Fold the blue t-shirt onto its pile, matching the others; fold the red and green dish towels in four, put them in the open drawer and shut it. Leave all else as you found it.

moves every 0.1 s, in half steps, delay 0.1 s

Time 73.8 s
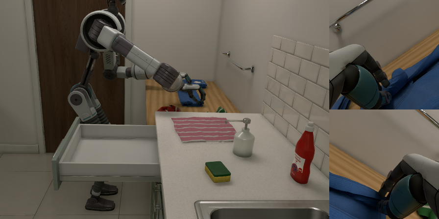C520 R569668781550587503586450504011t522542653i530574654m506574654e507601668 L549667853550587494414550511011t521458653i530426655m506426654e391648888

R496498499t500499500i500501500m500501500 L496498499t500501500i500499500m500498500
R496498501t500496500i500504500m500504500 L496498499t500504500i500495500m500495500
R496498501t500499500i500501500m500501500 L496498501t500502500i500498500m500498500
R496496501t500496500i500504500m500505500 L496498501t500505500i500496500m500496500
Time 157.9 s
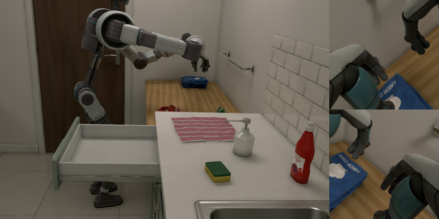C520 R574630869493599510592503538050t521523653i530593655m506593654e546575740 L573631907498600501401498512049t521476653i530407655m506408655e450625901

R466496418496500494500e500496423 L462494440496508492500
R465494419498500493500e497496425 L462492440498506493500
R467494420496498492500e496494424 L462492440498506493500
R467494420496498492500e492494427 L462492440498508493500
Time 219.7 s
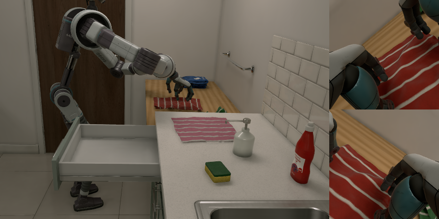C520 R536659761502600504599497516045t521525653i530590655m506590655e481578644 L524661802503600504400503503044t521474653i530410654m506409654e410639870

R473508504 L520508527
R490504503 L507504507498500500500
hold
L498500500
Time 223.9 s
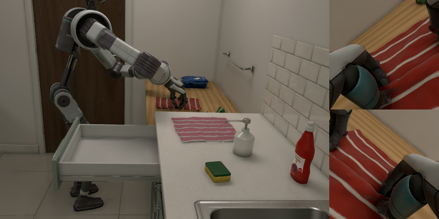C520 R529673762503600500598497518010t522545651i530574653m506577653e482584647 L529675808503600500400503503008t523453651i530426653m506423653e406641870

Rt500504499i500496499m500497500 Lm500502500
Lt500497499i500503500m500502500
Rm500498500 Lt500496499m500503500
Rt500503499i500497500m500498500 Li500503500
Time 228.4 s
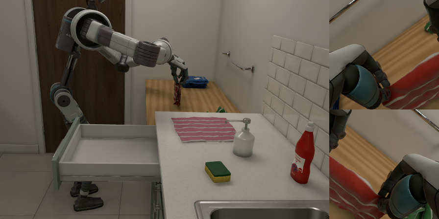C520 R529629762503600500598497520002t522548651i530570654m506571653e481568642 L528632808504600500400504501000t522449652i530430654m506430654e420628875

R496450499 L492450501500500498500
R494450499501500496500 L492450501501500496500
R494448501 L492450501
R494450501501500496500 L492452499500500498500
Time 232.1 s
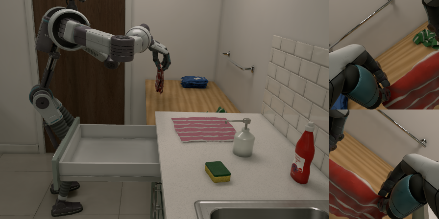C520 R495606746508600502598491520002t522548651i530570654m506571653e452560625 L493608792509600500400509501000t522449652i530430654m506430654e398619862

B431499499
B431499499
B433499500
B437499500
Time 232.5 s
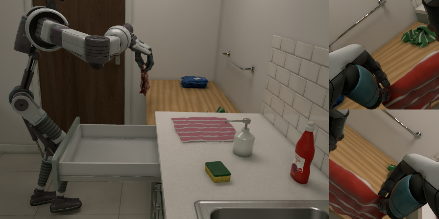C520 R468605732509600502598491520002t522548651i529570654m506571653e425560612 L466608778509600500400509501000t522449652i530430654m506430654e372619849

B442499500
B448500500
B456500500
B464500500
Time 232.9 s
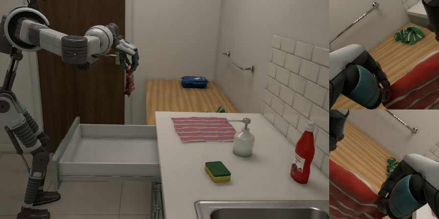C520 R446605721509600502598491520002t522548651i530570654m506571653e402560601 L444607768509600500400509501000t522449652i530430654m506430654e349619838

B473499500
B483499500
hold
B499499500
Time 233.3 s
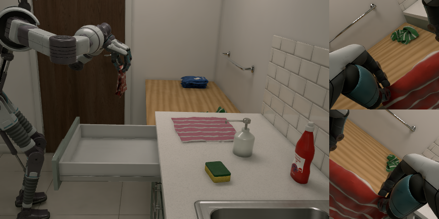C520 R436605717509600502598491520002t522548651i530570654m506571653e391560595 L434607763509600500400509501000t522449652i530430654m506430654e338619832

B499497500
B497494500
B496491500
B494489500
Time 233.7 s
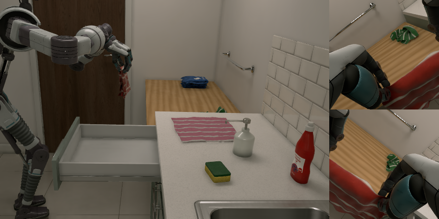C520 R438606716508600502598491520002t522548651i530570654m506571653e391560594 L436608762509600500400509501000t522449652i530430654m506430654e338619831

B493486500
B492484500
B491481500
L500500500 B490479500
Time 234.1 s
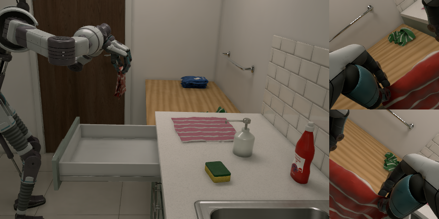C520 R437605709509600502598491520002t522548651i530570654m506571653e391560588 L435608755509600500400509501000t522449652i530430654m506430654e338619824

B489477500
B488475499
B487473499
B486471500
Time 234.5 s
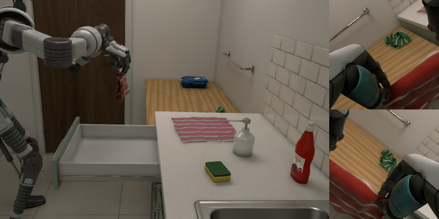C520 R437605697509600502598491520002t522548651i530570654m506571653e391560577 L435608743509600500400509501000t522449652i530430654m506430654e338619814

B486469500
B485467500
B484466500
B483465500
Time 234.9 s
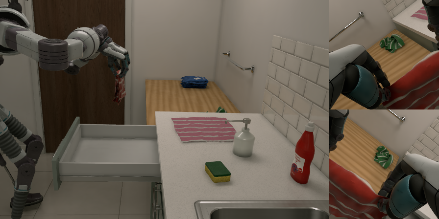C520 R438605682509600502598491520002t522548651i530570654m506571653e391560562 L435608728509600500400509501000t522449652i530430654m506430654e338619799

B483464500
B482462500
B482461500
B482460500
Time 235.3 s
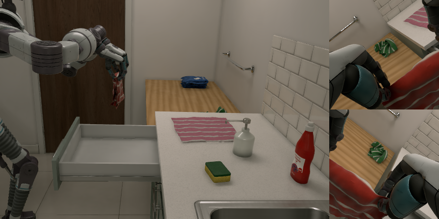C520 R437605665509600502598491520002t522548651i530570654m506571653e391560545 L435608711509600500400509501000t522449652i530430654m506430654e338619782

B481460500
B481460500
B481459499
B481459499
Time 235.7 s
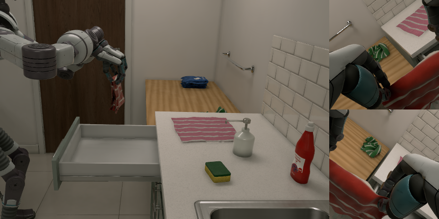C520 R438605646509600502598491520002t522548651i529570654m506571653e391560526 L435608692509600500400509501000t522449652i530430654m506430654e338619763

B480459500
B480459500
B481459500
B482460500
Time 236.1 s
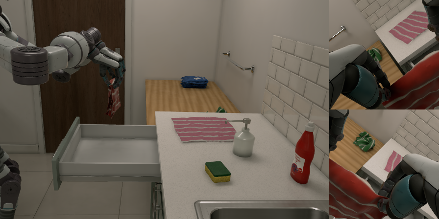C520 R438605626509600502598491520002t522548651i529570654m506571653e391560507 L435608672509600500400509501000t522449652i530430654m506430654e338619744

B482461500
B482462500
B482463500
B483464500
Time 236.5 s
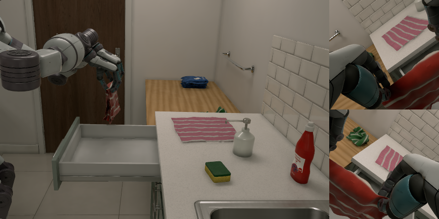C520 R438605608509600502598491520002t522548651i529570654m506571653e391560488 L436608654509600500400509501000t522449652i530430654m506430654e338619725

B483465500
B484466499
B485468499
B486470500
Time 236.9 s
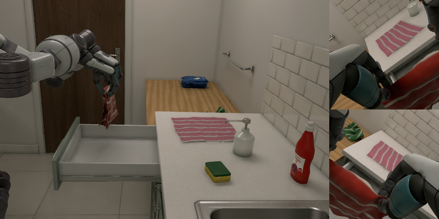C520 R438605591509600502598491520002t522548651i530570654m506571653e391560471 L436608637509600500400509502000t522449652i530430654m506430654e338619708

B487472500
B488474500
B488476500
B489477500
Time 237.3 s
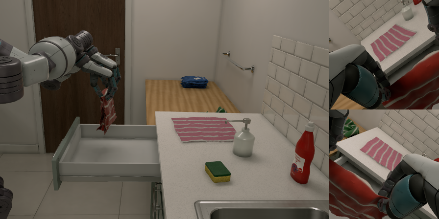C520 R438605578509600502598491520002t522548651i530570654m506571653e391560458 L436608624509600500400509502000t522449652i530430654m506430654e339619695

B491480500
B492482500
B493485500
B494487500
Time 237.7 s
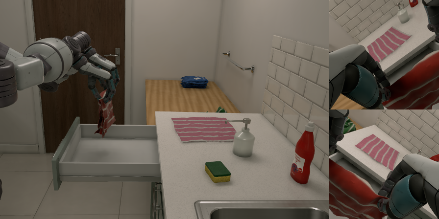C520 R438605569509600502598491520002t522548651i530570654m506571653e391560448 L436608615509600500400509502000t522449652i530430654m506430654e339619685

B495490500
B496492500
B497495500
hold
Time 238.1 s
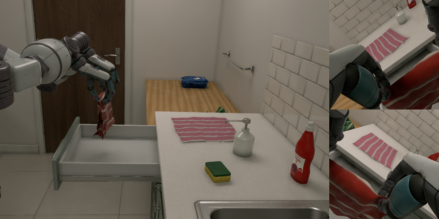C520 R437605564509600502598491520002t522548651i530570654m506571653e391560443 L435608610509600500400509502000t522449652i530430654m506430654e339619680

hold
hold
hold
hold
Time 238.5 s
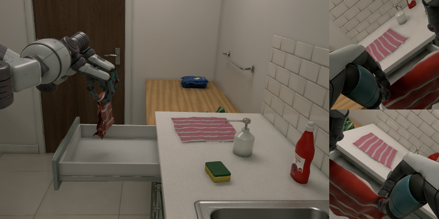C520 R437605564509600502598491520002t522548651i530570654m506571653e391560442 L435608610509600500400509501000t522449652i530430654m506430654e338619679

hold
hold
Le502474527
Le503448551
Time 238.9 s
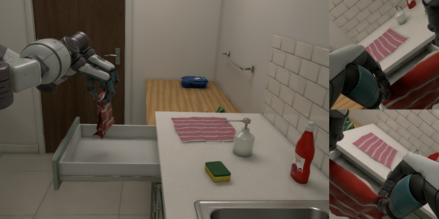C520 R437605564509600502598491520002t522548651i530570654m506571653e391560442 L435608610509600500400509502000t522449652i530430654m506430654e338619679

Le504436557
Le503436553
Le503434551
Le504432547
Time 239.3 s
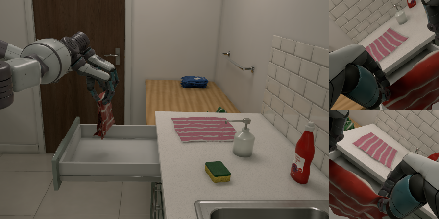C520 R437605564509600502598491520002t522548651i530570654m506571653e391560442 L435608610509600501400509501000t522449652i530430654m506430654e339607690

Le504432543
L500498500e503428539
Le503426537
L500498500e501426533
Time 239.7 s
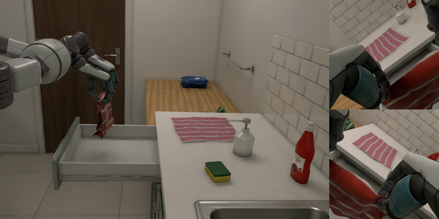C520 R437605564509600502598491520002t522548651i529570654m506571653e391560442 L436608610509600501400509501000t522449652i530430654m506430654e340593699

Le500438526
hold
hold
hold
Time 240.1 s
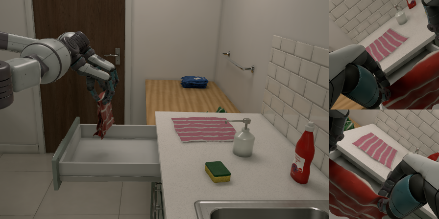C520 R437605564509600502598491520002t522548651i530570654m506571653e391560442 L435608610509600500400509502000t522449652i530430654m506430654e341580704

hold
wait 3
R518506504 L516504504
R535510509500498498500 L533510509500498498500
R543514510 L541514512
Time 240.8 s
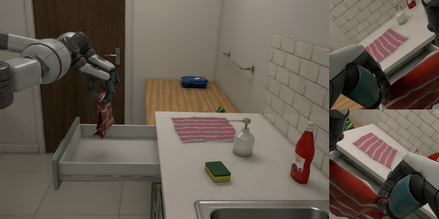C520 R439606564509600502598491520002t522548651i529570654m506571653e391560443 L436608610509600500400509501000t522449652i530430654m506430654e341581704

R543514510500498498500 L541512512500498498500e509498493
R541512510 L541510512e509496493
R541512510501500496500 L539510510499498496500e507500491
R541512510 L537512511e507506491
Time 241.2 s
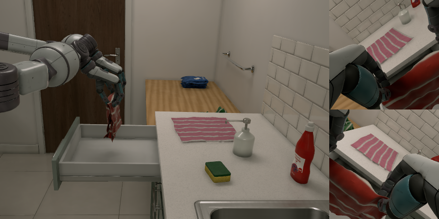C520 R448608567509600502597490521002t522548651i530570654m506571653e394562446 L445611613510600500400510500000t522449652i530430654m506430654e343581702

R539514511500498498500 L539512511e508506489
R541512510500498498500 L539512510500498498500e510504487
R543510510501498496500 L541508510501498496500
R541514510 L539514512
